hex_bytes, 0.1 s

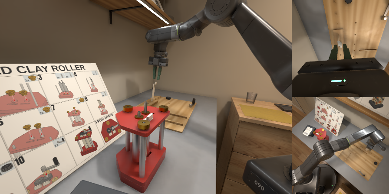R 71 108 832, -5 100 3, 89 6 -46, 18. Base. Camera 291, 1 28 96, 100 -4 0

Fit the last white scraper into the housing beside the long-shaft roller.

7FC80982C80E7F2801D69800800800
